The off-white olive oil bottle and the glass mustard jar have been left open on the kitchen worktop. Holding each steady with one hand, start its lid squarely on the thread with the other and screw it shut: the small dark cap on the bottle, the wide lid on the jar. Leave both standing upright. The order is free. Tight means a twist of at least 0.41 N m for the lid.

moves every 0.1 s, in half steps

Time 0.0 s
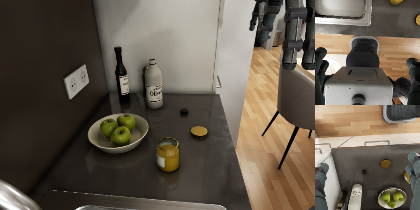C528 R585530436500600500485500401126t500425646i512574647m488574647e668516424 L545517331500600500515500599126t500575645i512426647m488426647e568503251

R503496497 L503498497t500499500i500501500m500501500
R495508494500490500500t500506500i500494500m500494500 L499510498507506505500t500494500i500506500m500506500
R484524488500476500500t500512500i500489500m500489500 L491528502518516508500t500488500i500512500m500512500
R464548481500452500500t500511500i500489500m500489500 L477556507533528516500t500488500i500512500m500512500e454534421
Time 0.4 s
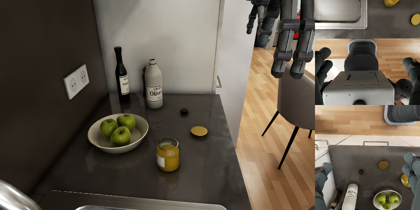C528 R583534435500600500496500400115t500434646i512565647m488565647e667517426 L544521332496600508522493597115t500566646i512435647m488435647e567504247

R447568472500430500500t500509499i500490499m500490499 L465586512546542529500t500490500i500511500m500511500e422572393
R434586467500414500500t500507500i500489500m500489500 L457608514556550539500t500493500i500504500m500504500e418596373
R433592466500406500500t500506500i500489500m500489500 L452618518559552546500t500495500i500504500m500504500e435606371
R437586468501400502500t500506500i500490500m500490500e452524542 L453620522556548552500t500501500e455606379
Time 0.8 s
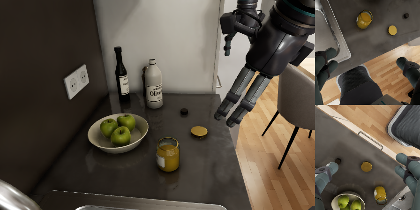C528 R569552429501600500555499417093t500442646i512553647m488553647e659524437 L533543337480585549558470576098t500558646i512442647m488442647e553521222

R442582471500400503500t500506500i500496500m500496500e450516531 L456624523550544554500t500492502i500513501m500513501e465610400
R447580472498400501500t500507500i500496500m500496500 L456626523546538555500t500500499i500502500m500502500e473610417
R445580474498398501500t500499500i500497500m500497500 L450632525543532555500t500494500i500504500m500504500e476608433
R446576475500402500500t500511501i500487500m500487500 L449628526538524549500t500484499i500510500m500510500e478592460
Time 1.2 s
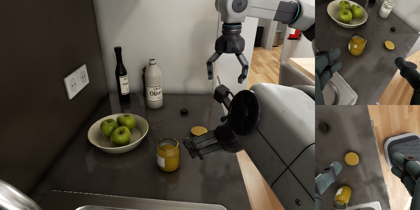C528 R557569424500600500596500473084t500447646i512547647m488547647e648530445 L524569343469555578584478549089t500554646i512448647m488448647e547542205

R449570475500402500500t500502500i500499500m500499500e461510516 L452626527534520548500t500501499i500497499m500497499e477580480
R455568476500402500500t500505500i500498500m500498500e443518520 L457622524530516543500
R458562476500406503500t500499499i500505500m500505500e443522520 L464614523525512537500
R456562477498404501500e442518516 L469596522521508530500
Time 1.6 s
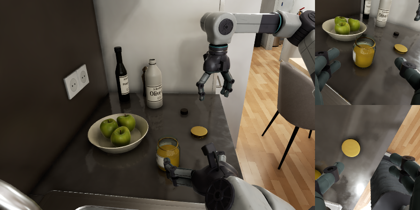C528 R547583419500600500592500540076t500452646i512545647m488545647e637534449 L515592349467528590593494536092t500555645i512446646m488446646e542559203

R458566476500400500500e441508506 L475576517514504522500
R458562476500402500500 L480544507508502515500
R462556478498406501500
R470550481498416501500
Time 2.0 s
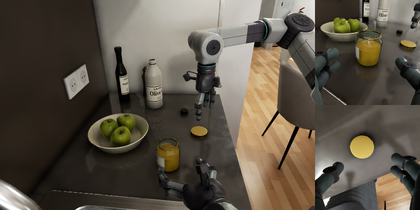C528 R539595416501600500553499585078t500451646i512547647m488547647e627536450 L512601351466521592594500534094t500556645i512445646m488445646e539574204

R477536486500438503500
R485520489500462503500 L502498499
R495508494500482500500 L502498499
hold
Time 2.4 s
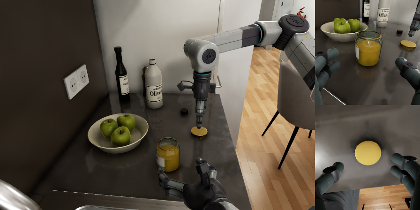C528 R535601414501600500524500597078t500451646i512547647m488547647e622536450 L512601351466521592594500535094t500556645i512445646m488445646e539575204

hold
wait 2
R503494497 L503496497
R503492497 L503494497
hold
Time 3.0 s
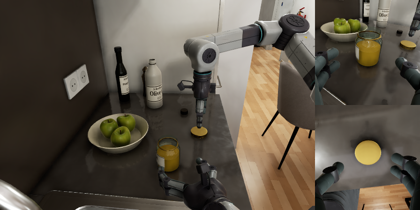C528 R536600414501600500524500597078t500451646i512547647m488547647e622536450 L512601351466521592594500535094t500556645i512445646m488445646e539574204

L503496497
hold
hold
R503506497t500505500i500497500m500497500
R503516500500500503500t500506500i500496500m500496500
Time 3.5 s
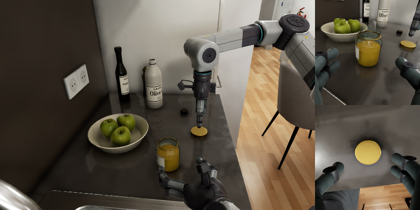C528 R536600414501600500524500597077t500452646i512546647m488546647e622536450 L512600351466521592594500535094t500556645i512445646m488445646e539574204

R503530500t500505500i500496500m500496500
R503536500
R503542500t500507499i500494499m500494499
R501542502t500501500i500499500m500499500
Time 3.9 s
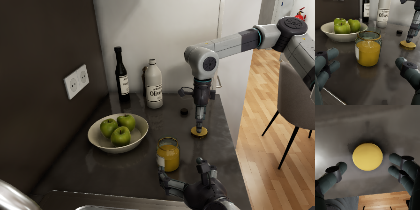C528 R536608414500600500524500597067t500458645i512542647m488542647e622539451 L512600351466521592594500535094t500556645i512445646m488445646e539574204

R502536499t500499500
R502528499t500502500i500497500m500497500
R503518497t500505500i500495500m500495500
R503512497t500505500
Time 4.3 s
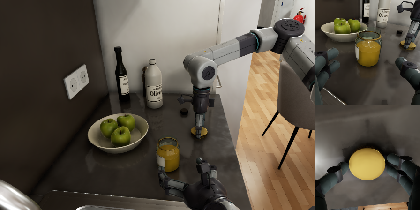C528 R535615414500600500524500597061t500461645i512539647m488539647e621540452 L512600351466521592594500535094t500556645i512445646m488445646e539574204

Rt500505500i500495500m500495500
Rt500499500i500495500m500499500
Rt500503500i500498500m500498500
Rt500509499i500495499m500494499
R502496499t500515497i500491498m500490498 L503498500t500496500i500504500m500504500
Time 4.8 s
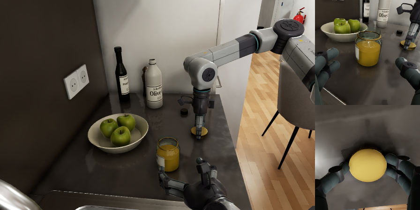C528 R536616414499600500524500597057t500463645i512536647m488537647e621540452 L512600351466521592594500535094t500556645i512445646m488445646e539574204

R502488499t500516497i500490498m500489498 L499506511t500494501i500504501m500504501
R502476496500498503500t500516497i500489498m500488498 L493516525t500497500i500503500m500503500
R497464487500484503500 L486524544t500496500i500504500m500504500
R489456475500468500500 L482526558t500491500i500507500m500507500
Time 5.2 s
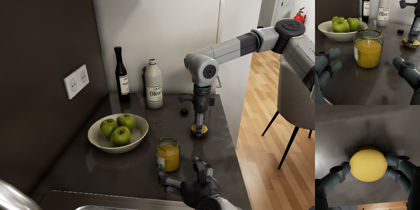C528 R535612413498600500520501598055t500464645i512536646m488537646e621540452 L510603356466521592594500535085t500551645i512449647m488449647e536578209

R478452460502446499500i500489498 L479522567t500501500i500501500m500501500
R468452446502426499500 L476516564503498500500t500502500i500502500m500502500
R460452436500414500500 L482508553t500500499i500505500m500505500
R453450432500406500500 L487502540t500497500i500505500m500505500
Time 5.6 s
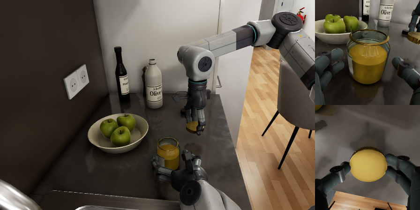C528 R528603404499600500473500596055t500464645i512536646m488537646e613533446 L506608370466520592594499535079t500550645i512453647m488453647e531584222

R451448432501404502500 L491496524t500496500i500505500m500505500
R449448430501404502500 L496496511t500496500i500505500m500505500
R443444423500402500500 Lt500497500i500505500m500505500
R440446422500406500500e418492447 Lt500497500i500501500m500505500
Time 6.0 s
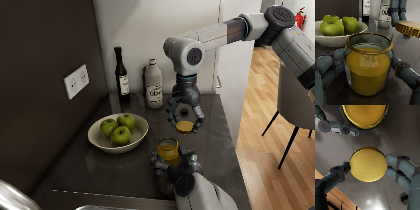C528 R517593390500600500419499558055t500464645i512536646m488537646e599527437 L504608373466520592594500535070t500545645i512458647m488458647e530584226

R438452424500410500500e412514455 Lt500499500i500501500m500501500
R446466433500424500500e417532466 Lt500486499i500510499m500509499
R462486451498446501500e435528472 Lt500473495i500520497m500519497
R475502466498464501500e454526481 Lt500465492i500526495m500526495
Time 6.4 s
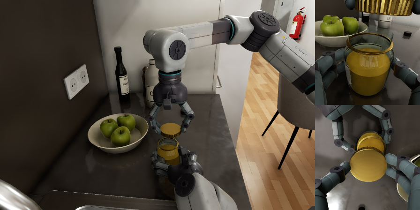C528 R506586376500600500400500508055t500464645i512536646m488537646e584530430 L504608373466520592594500535066t500543645i512459646m488460646e530584226

R490514485501482502500e471526494 Li500526495m500526495
R498514494e481526503 Lt500465491i500529494m500528494
Lt500466491
R503502500498502501500
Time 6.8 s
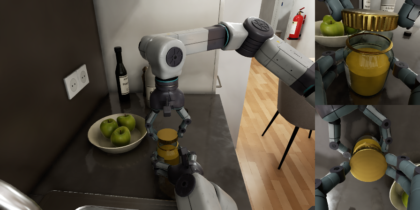C528 R504589375500600500400500500055t500464645i512536646m488537646e581535430 L504608373465520592594500535065t500542645i512460646m488460646e530584226

hold
hold
R503498497
R503502497502500499500
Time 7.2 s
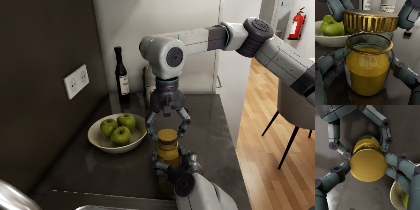C528 R504589375499600500400499501055t500464645i512536646m488537646e581535431 L504608373465520592594500535065t500542645i512460646m488460646e530584226

R505506496
R503510497503500500500
R503512497
R502510499
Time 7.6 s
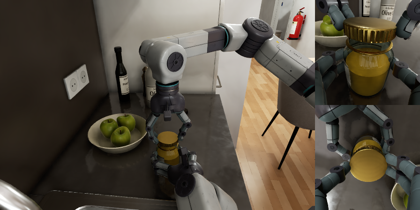C528 R504592374499600501400499500055t500464645i512536646m488537646e580535430 L504608373466520592594500535065t500542645i512460646m488460646e530584226

R502504499
R502502499
R503502497
R503504497
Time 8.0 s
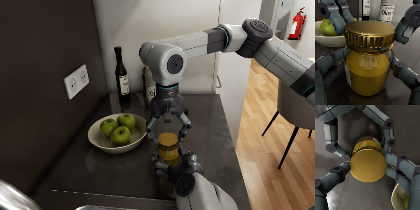C528 R504593374499600501400499501055t500464645i512536646m488536646e580535430 L504608373466520592594500535065t500542645i512460646m488460646e530584226

R502502499
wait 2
R503502500500504500500t500519496i500486498m500485498
R503502500500528500500t500529491i500478495m500477495 L503498500
R503500500500554500500t500533489i500475494m500474494
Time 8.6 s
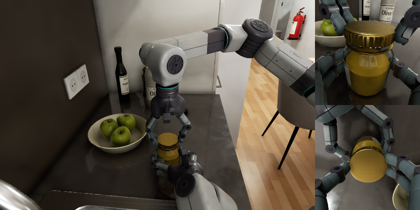C528 R504593374500600501400499507054t500464645i512535646m488536646e580535430 L504608373466520592594500535065t500542645i512460646m488460646e530584226

R503500497500580500500t500534488i500474494m500473494
R502500499500592500500
R502500499500598500500
R502498499498598501500
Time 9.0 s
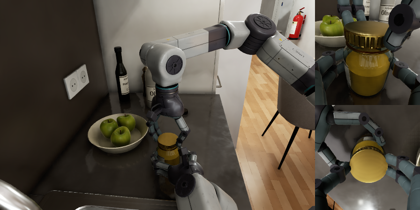C528 R504593374500600501422499562054t500465645i512535646m488536646e581531428 L504608373466520592594500535065t500542645i512460646m488460646e530584226

R502500499498600501500
R502500499501600502500
R503500497500600500500
R503498497500598500500
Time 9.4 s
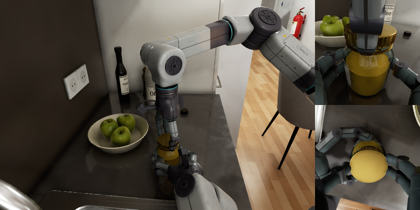C528 R504593374500600501480499598054t500466645i512535647m488537646e583527425 L504608373466520592594500535065t500542645i512460646m488460646e530584226

R503498497500598500500
R503500497500598500500
R503500497498598501500
R502498499498600501500
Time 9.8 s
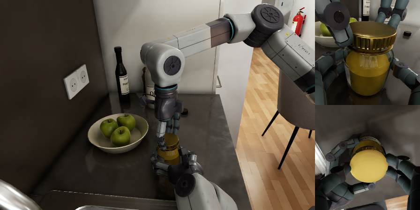C528 R503594374500600501547499588054t500466645i512535647m488537646e583525424 L504608373466520592594500535065t500542645i512460646m488460646e530584226

R502498496500598503500
R502500496500596503500
R503500497498596501500
R503500497498598501500
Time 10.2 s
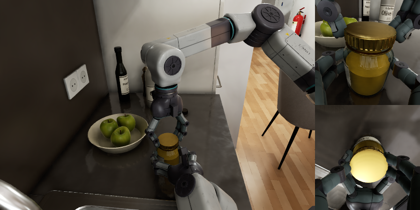C528 R503594374500600501592500539054t500466645i512535647m488537646e584525424 L504608373466520592594500535065t500542645i512460646m488460646e530584226

R502498499500600500500
R502498499500598500500
R502500499498598501500
R503498497500598503500
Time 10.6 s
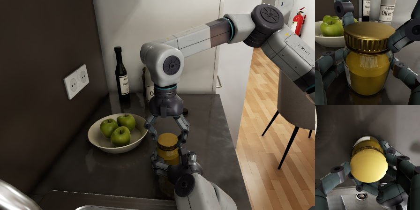C528 R503594375500600501596500471054t500466645i512535647m488537646e584525424 L504608373466520592594500535065t500542645i512460646m488460646e530584226

R503498497501598502500 L504498499
R503498497500592500500
R502500496500584500500
R502498496500568500500
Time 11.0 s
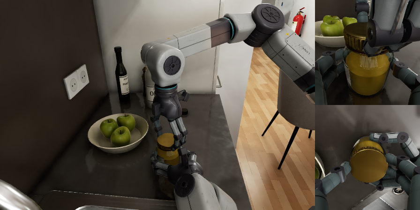C528 R504594375500600501559501419054t500465645i512535647m488536646e584525424 L504608373466520592594499535065t500542645i512460646m488460646e530584226

R502498496501548502500
R500500497500536503500
R500498497498532501500
R502498499500530500500 L504498499498500501500
